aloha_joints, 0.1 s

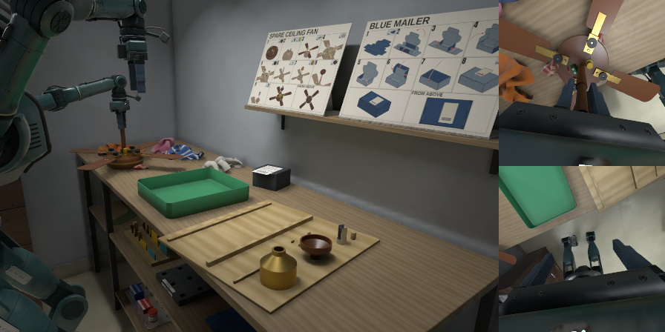R joints 150 20 -121 83 -35 96 -130, 404 -99 423, 0 0 -100, 0 -100 0, 110. L joints 97 70 -81 50 82 -103 128, 438 639 205, 0 0 -100, -51 -86 0, 28. Torso joints 356. Base. Camera 235 -1155 477, 43 86 -26, 90 -44 1
[1.686, 1.228, -1.415, 0.868, 1.432, -1.794, 2.230, 0.25, 2.627, 0.351, -2.104, 1.454, -0.618, 1.673, -2.267, 1.00, 0.356, 0.000, 0.000, 0.000]

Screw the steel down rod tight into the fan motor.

[1.673, 1.228, -1.392, 0.871, 1.422, -1.799, 2.495, 0.02, 2.627, 0.352, -2.104, 1.455, -0.618, 1.673, -2.267, 1.00, 0.356, 0.000, 0.000, 0.000]
